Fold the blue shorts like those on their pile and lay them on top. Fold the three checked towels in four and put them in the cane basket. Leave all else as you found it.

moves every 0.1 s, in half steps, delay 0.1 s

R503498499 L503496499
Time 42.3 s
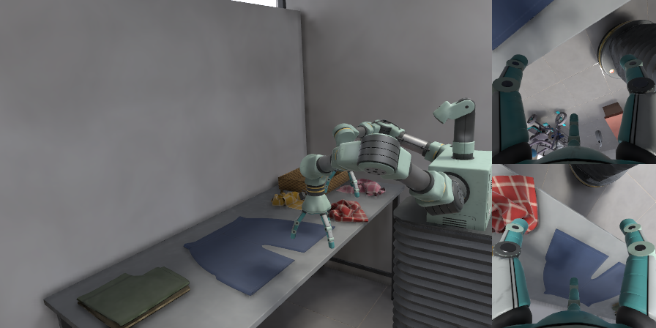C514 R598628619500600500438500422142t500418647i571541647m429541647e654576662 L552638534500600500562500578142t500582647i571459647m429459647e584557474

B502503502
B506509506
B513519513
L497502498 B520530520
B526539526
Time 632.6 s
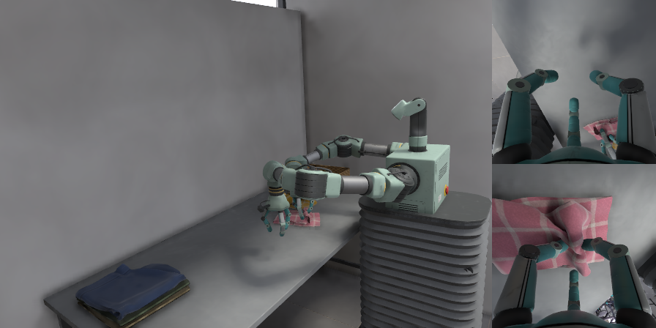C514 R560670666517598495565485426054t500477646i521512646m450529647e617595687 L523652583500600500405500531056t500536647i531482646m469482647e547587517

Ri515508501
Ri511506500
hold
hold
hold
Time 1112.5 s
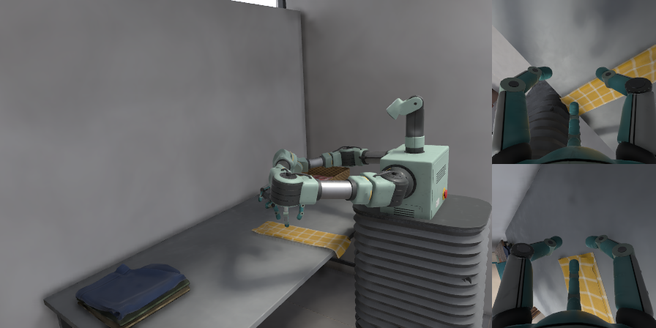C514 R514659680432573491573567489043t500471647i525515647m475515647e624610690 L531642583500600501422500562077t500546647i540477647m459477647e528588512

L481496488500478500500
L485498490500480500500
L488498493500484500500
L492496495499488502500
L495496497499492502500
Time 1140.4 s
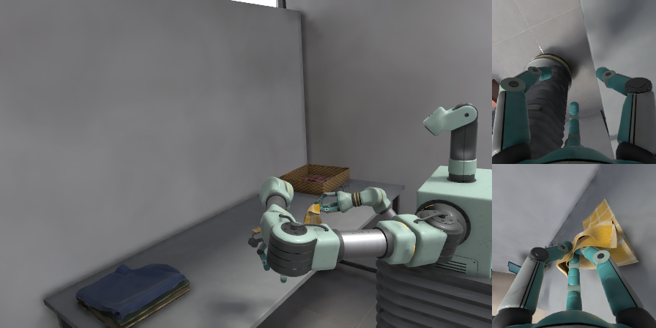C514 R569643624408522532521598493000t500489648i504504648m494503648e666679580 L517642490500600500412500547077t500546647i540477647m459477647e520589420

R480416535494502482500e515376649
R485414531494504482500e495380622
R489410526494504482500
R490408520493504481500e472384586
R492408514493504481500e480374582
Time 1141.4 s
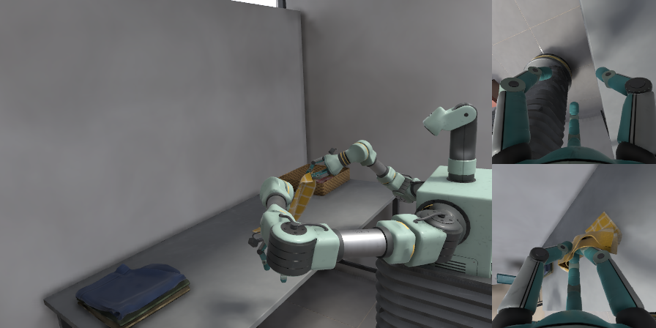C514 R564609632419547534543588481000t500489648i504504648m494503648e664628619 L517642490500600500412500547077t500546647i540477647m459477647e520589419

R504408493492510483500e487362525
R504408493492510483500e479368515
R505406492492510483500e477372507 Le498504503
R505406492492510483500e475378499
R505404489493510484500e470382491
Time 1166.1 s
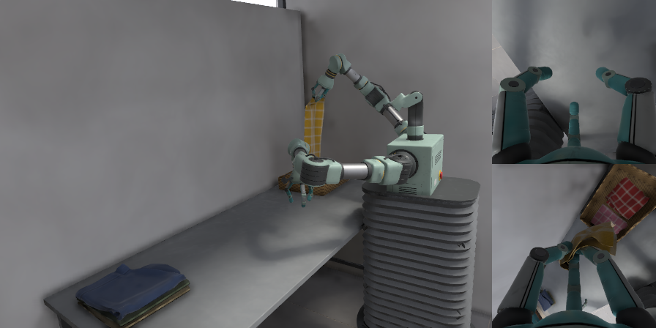C514 R599541770452581535565559452000t500489648i504504648m494503648e676544742 L553642632500600500410500544077t500546647i540477647m459477647e558590562

R529502518500494500500
R532506520500492500500
R536508522500490500500
R537512521500490500500
R538514519500488500500
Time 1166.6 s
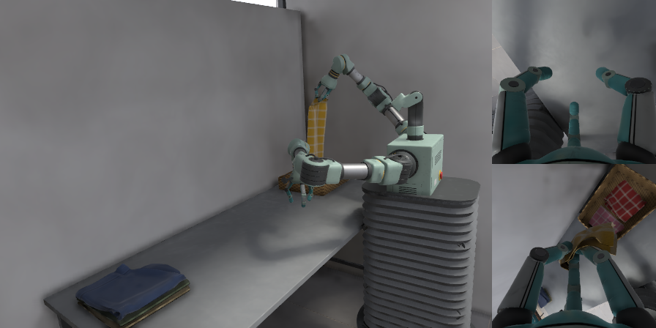C514 R604543774451581533568559456000t500489648i504504648m494503648e682546746 L553642632500600500410500544077t500546647i540477647m459477647e558590562

R537518516500488500500
R533520511500488500500
R529524506498490499500
R524526503498490499500
R522532499498490499500
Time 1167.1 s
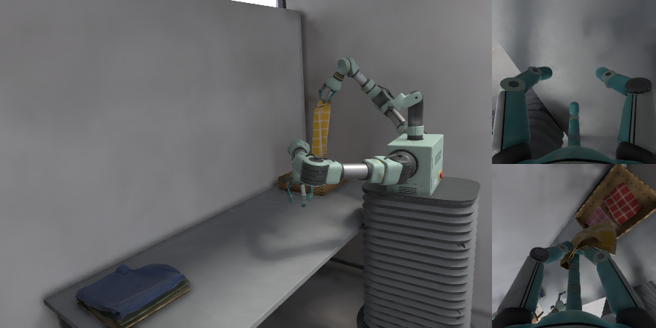C514 R610547776449581528571559461000t500489648i504504648m494503648e689550752 L553642632500600500410500544077t500546647i540477647m459477647e558590562

R519536496498490499500
R519542496498492499500
R518546494498492499500
R516546493498492499500
R515548495499492497500
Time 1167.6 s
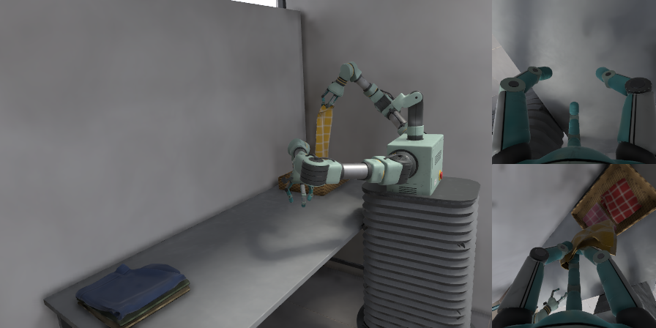C514 R614555776448581525574558465000t500489648i504504648m494503648e695558758 L553642632500600500410500544077t500546647i540477647m459477647e558590562

R511548493
R511548493
R509548494498498499500
R509546494
R504540498498500499500
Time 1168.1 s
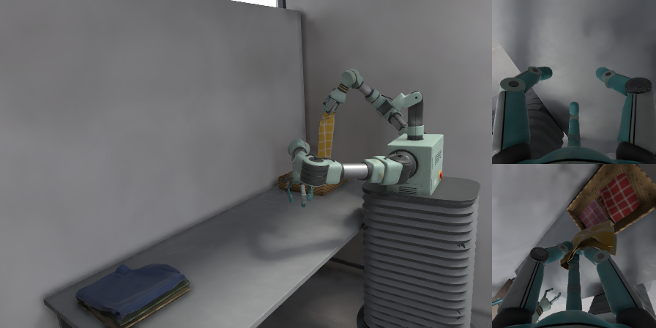C514 R615565775448582523575557467000t500489648i504504648m494503648e698565762 L553642632500600500410500544077t500546647i540477647m459477647e558590562

R498534499
R486526508500502500500
R474522515500504500500
R466518521
R459518524502504501500e460518501
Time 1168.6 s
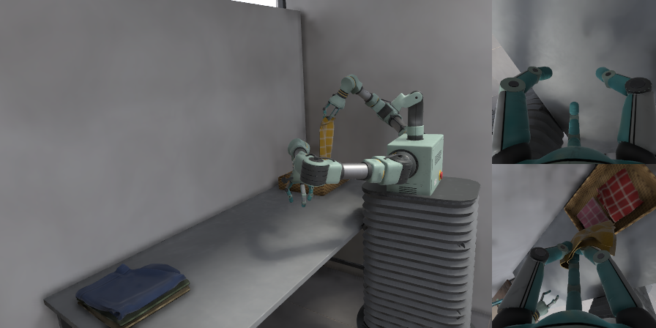C514 R613572776448583523575556466000t500489648i504504648m494503648e697569763 L553642632500600500410500544077t500546647i540477647m459477647e558590562

R459518524502504504500
R462520523502506504500
R467522522502506504500
R468524520502506504500
R469524519504506505500
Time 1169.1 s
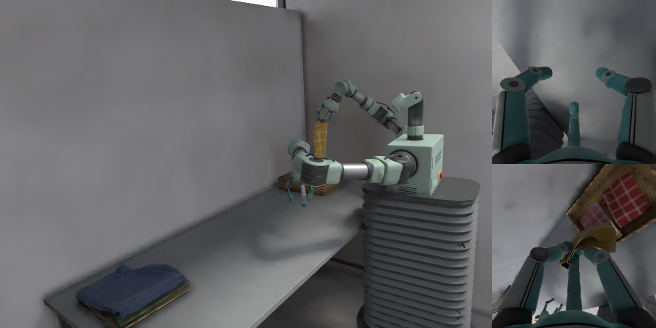C514 R605576781448582525573558464000t500489648i504504648m494503648e691572764 L553642632500600500410500544077t500546647i540477647m459477647e558590562

R469526519
R471526517504506505500
R473526516502506504500
R474524515501506506500
R477522514502504504500
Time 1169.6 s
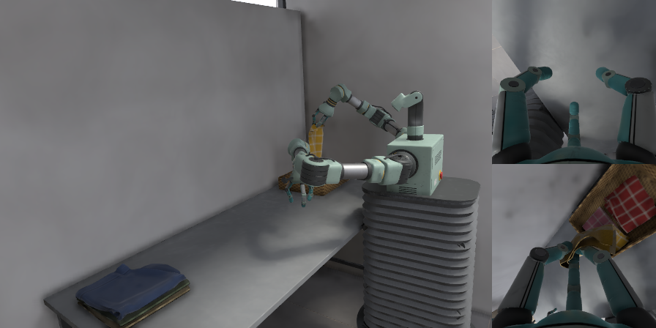C514 R599582785447580529570561462000t500489648i504504648m494503648e687576764 L553642632500600500410500544077t500546647i540477647m459477647e558590562

R480520513502504504500
R484518511
R487518509501504503500
R489514507
R491510506501502503500
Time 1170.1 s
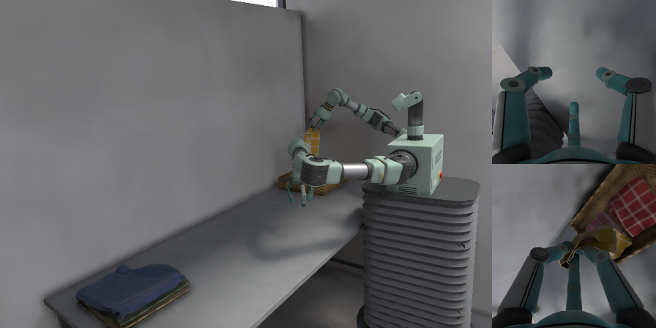C514 R595586788446578531568562461000t500489648i504504648m494503648e685579765 L553642632500600500410500544077t500546647i540477647m459477647e558590562

R492508505
hold
hold
hold
hold
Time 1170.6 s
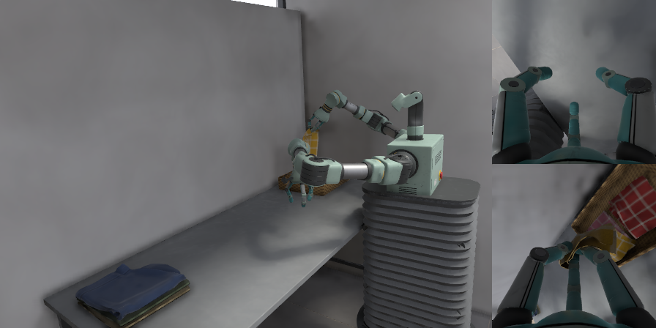C514 R593588789446578532567563461000t500489648i504504648m494503648e684580765 L553642632500600500410500544077t500546647i540477647m459477647e558590562

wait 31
R500502500500502500500
R496508502502502501500
R491516506
R485524509503504502500
R480532513502504504500
R476540516502506504500
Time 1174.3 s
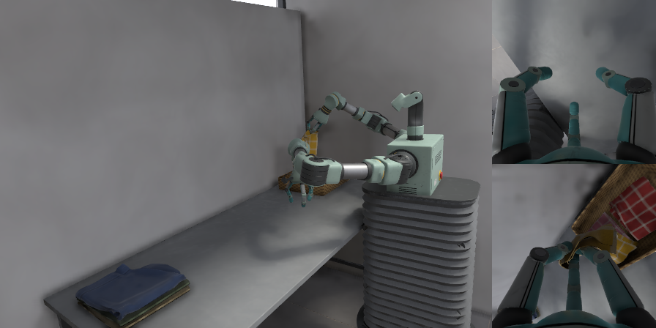C514 R591592790446577534566564460000t500489648i504504648m494503648e683583765 L553642632500600500410500544077t500546647i540477647m459477647e558590562

R472544518502506504500
R471546520502506504500
R470546521504506505500
R470546521503506507500
R470546521504506505500
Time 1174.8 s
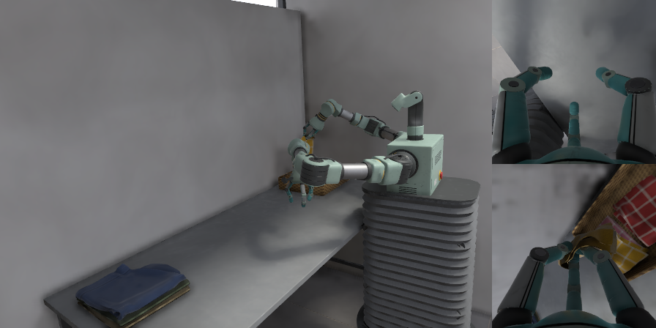C514 R585601795445575537562567459000t500489648i504504648m494503648e680589765 L553642632500600500410500544077t500546647i540477647m459477647e558590562

R468546520504508505500
R468548520504508505500
R469548523504508505500
R469546523502506504500e475528491
R467546522502504504500e470520491
